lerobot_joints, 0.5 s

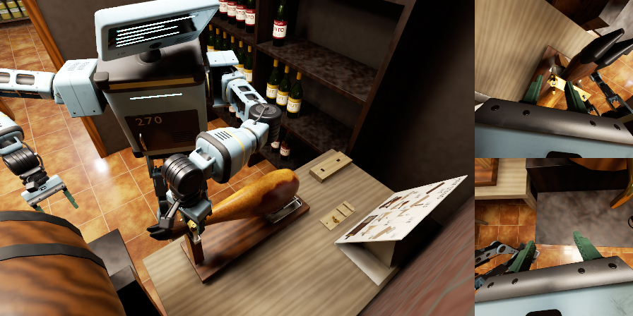R joints 18 108 -37 135 -106 22 8, 338 -368 176, 42 32 -85, 61 -79 1, 75. L joints 109 16 -86 73 -87 97 8, 546 80 308, -1 1 -100, -75 -66 0, 44. Torso joints 489. Base. Camera 944 121 942, -70 14 -70, 19 98 1
{"right_j1.pos": 18.0, "right_j2.pos": 108.1, "right_j3.pos": -37.0, "right_j4.pos": 134.5, "right_j5.pos": -106.1, "right_j6.pos": 22.2, "right_j7.pos": 7.9, "right_grip.pos": 68, "left_j1.pos": 109.0, "left_j2.pos": 16.3, "left_j3.pos": -85.7, "left_j4.pos": 72.7, "left_j5.pos": -87.3, "left_j6.pos": 97.2, "left_j7.pos": 8.2, "left_grip.pos": 40, "t1.pos": 488.8, "forward.pos": 0.0, "left.pos": 0.0, "turn_left.pos": 0.0}

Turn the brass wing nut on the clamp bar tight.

{"right_j1.pos": 17.9, "right_j2.pos": 107.9, "right_j3.pos": -37.0, "right_j4.pos": 134.4, "right_j5.pos": -106.1, "right_j6.pos": 22.3, "right_j7.pos": 7.9, "right_grip.pos": 68, "left_j1.pos": 109.1, "left_j2.pos": 16.4, "left_j3.pos": -86.2, "left_j4.pos": 72.8, "left_j5.pos": -87.0, "left_j6.pos": 96.8, "left_j7.pos": 73.4, "left_grip.pos": 40, "t1.pos": 488.9, "forward.pos": -0.1, "left.pos": -0.2, "turn_left.pos": 0.0}
